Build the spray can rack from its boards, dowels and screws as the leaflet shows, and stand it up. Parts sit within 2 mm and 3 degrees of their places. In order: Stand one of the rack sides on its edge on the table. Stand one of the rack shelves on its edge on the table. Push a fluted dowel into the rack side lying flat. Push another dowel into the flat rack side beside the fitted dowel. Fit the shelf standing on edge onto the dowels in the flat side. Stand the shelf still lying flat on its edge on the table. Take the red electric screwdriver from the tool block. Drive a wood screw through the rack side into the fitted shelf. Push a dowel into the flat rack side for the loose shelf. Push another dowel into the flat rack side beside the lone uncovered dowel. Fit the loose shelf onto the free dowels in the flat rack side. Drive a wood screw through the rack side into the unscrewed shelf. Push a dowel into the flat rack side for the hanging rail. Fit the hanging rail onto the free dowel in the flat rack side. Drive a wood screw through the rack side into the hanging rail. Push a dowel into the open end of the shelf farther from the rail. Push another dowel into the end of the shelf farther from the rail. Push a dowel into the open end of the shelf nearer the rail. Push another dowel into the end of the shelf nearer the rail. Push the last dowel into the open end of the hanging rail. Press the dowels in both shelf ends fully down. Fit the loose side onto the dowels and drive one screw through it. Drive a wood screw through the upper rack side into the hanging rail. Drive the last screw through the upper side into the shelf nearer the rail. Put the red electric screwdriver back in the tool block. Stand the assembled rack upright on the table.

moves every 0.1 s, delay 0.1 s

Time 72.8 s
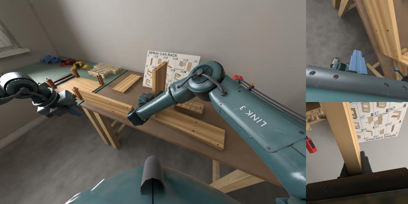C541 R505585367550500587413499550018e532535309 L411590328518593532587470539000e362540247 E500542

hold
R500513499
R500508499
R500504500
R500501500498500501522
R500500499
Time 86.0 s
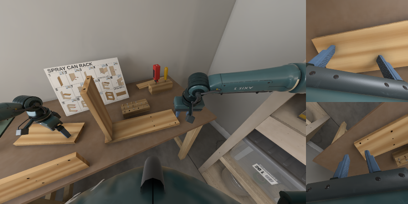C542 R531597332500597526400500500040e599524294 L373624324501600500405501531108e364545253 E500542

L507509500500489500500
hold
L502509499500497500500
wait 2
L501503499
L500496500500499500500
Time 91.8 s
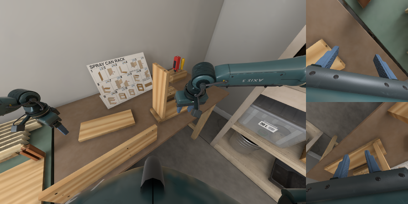C542 R531585332498596528401503484040e601521292 L376615323497600502410496543086e363543250 E500542

R499445499503479496500e504478487 L505501495501529505460
R497447500503479497500e501479489 L506501496501530505460
R493451502502479497500e497482493 L506501496502529505460
R486459504503478496500e491485500 L506501496502529505460
R478467506503478496500 L506501496501529506460
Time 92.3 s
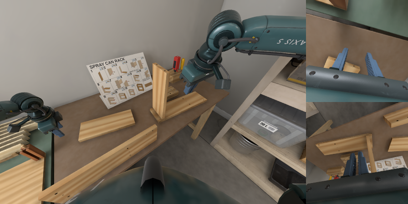C542 R529558332493595532415511449003e603510286 L379615320490599509444487582041e362542247 E500542

R468476509503478496500 L506500496501529506463
R460485512503479496500 L507501496501529505500
R452493513503479496500 L507501497501529505500
R447498514503479496500 L507501497502529505500
R446500515503479497500e456497520 L506501496502529505500
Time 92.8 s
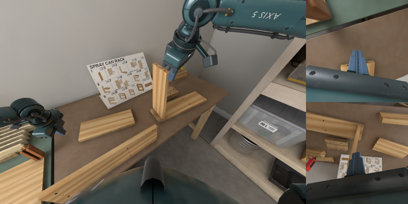C542 R509549337488594533441520421000e589505293 L382616319487598517494482598000e362542242 E500542

R446501515503478497500 L507500496501529505500
R450505514504478497500 L507500496501529505500
R455510512504479497500 L507501497501529505500
R463518510504479497500 L507501496502529505500
R471526508503479496500 L507501497502529505500
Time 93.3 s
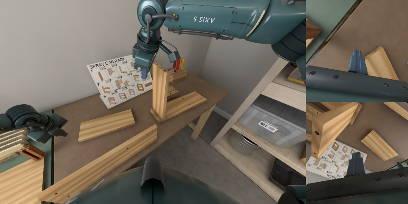C542 R484551344481593532476528407000e567506302 L386616317490596526546481587000e361541237 E500542

R481537505503478496500 L507500496501529506500
R488545503503478497500 L508501496501529506500
R495551501503478497500 L508501496501529505500
R498554500503479496500 L508500496502529505500
R500556499504479496500e503526506 L508500496502529505500
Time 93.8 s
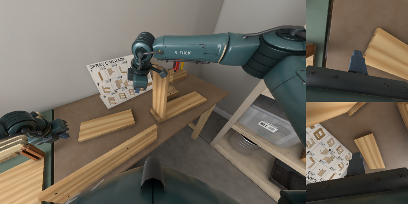C542 R476573345475593529516533407000e561518307 L390617315496594533585485551000e361539233 E500542

R500556499503479497500e502526505 L507501496501529505500
R500555499503479497500 L506501496501527505500
R500554499503479496500 L506501497501523504500
R500549499503481496500 L506501497501519503500
R500543499502483497500 L504500497501515503500
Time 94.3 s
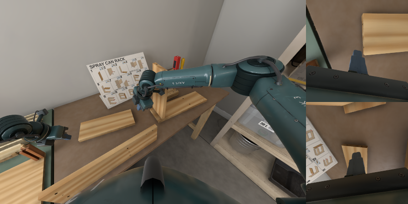C542 R476601345472593524551536422000e562532310 L393617313505593536599492507000e361538229 E500542

R500534500502487498500 L503500498500510502500
R500527499501490498500 L502500499500506501500
R500518500501493499500
R500511500501495499500 L500500500500501500500
R501505500
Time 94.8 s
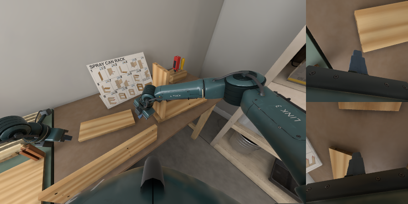C542 R476616345470593521566536434000e560542311 L394617312507593535600495494000e361538229 E500542

hold
R500500500
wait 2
Re496486501
Re490474502 Le499502498
Re485468500
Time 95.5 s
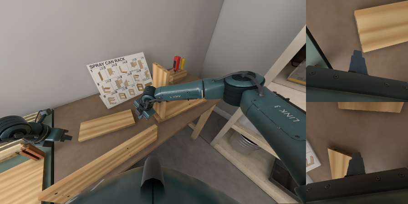C542 R476617345471593521567536435000e559541311 L394617312507593535600495493000e361538229 E500542

R499499500e484469498
Re482471497
Re481474496
Re485480496
hold
